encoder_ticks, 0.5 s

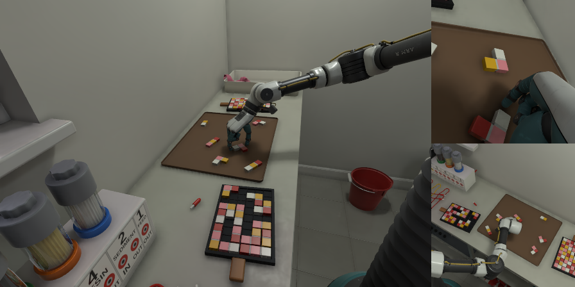R joints -5 64 78 83 -43 -28, 404 -597 22, 2 -1 -100, 99 14 2, 39, tips 15 9 124, 15 84 125, 6 44 74, -10 40 66, -21 39 59. Torso joints 364. Base. Camera 678 130 526, -20 -82 -53, -96 28 -7
1991,2780,2933,2988,1557,1728,39,15,9,124,15,84,125,6,44,74,-10,40,66,-21,39,59,364,0,0,2048

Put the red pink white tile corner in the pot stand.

1995,2774,2929,2985,1555,1724,30,15,16,124,14,79,125,6,43,74,-10,40,65,-21,39,59,364,0,0,2048
